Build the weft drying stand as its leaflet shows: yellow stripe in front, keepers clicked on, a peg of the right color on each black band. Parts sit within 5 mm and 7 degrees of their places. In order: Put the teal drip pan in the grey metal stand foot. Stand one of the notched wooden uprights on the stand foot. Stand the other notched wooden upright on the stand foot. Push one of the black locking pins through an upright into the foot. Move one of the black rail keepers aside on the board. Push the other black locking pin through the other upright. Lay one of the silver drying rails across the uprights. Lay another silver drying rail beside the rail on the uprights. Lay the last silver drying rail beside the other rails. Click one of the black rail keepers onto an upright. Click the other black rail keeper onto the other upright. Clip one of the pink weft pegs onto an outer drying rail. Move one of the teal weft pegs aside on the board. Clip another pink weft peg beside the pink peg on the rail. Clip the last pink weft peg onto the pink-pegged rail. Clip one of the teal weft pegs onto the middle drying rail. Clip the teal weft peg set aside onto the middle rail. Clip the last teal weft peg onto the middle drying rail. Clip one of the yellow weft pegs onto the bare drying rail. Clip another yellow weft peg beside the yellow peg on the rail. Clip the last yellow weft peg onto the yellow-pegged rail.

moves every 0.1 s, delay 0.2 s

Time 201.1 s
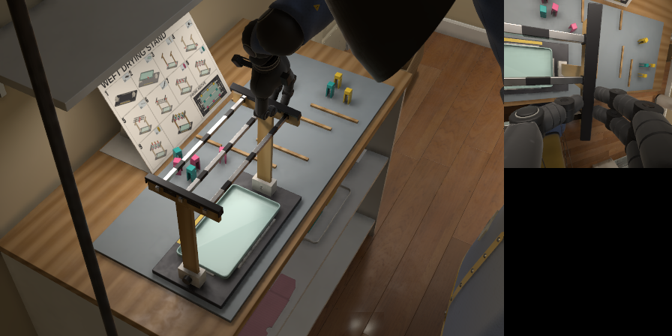C546 R513747536513593535549463579011t500483676i515516678m485516678e596624542

R499501500497500495500
R500500502498500496500t500523489i500480491m500480491
R502499503
R504499503
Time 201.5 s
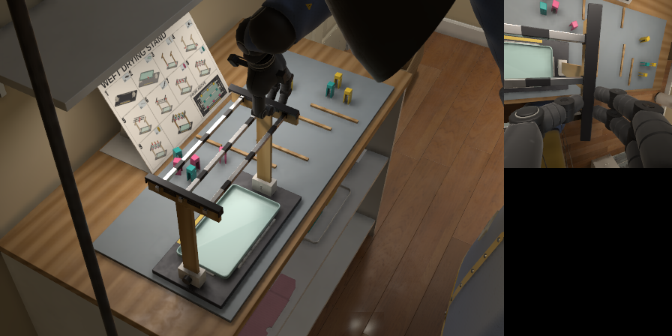C546 R512747537518593533548463580011t500483676i515516678m485516678e593625541

R505499503500500501500
R503500502498500502500
R502501501495500502500
R502501500
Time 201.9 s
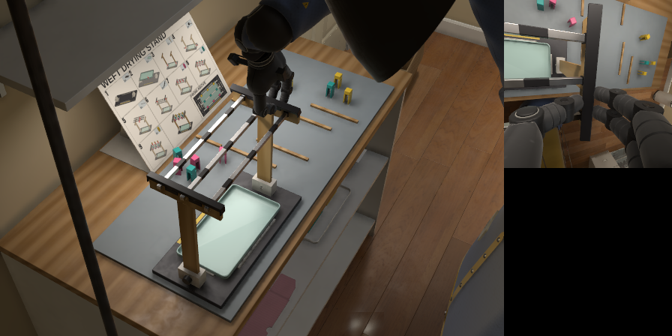C546 R513747539519593532547463580011t500483676i515516678m485516678e595625542

hold
R500501498500500501500
hold
R501501500500500500500
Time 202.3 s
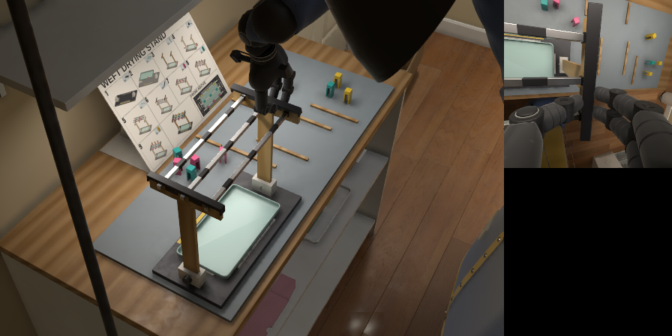C546 R513747539517595528548467581010t500483676i515516678m485516678e597626547

hold
R501501499
R501500499
R500499499
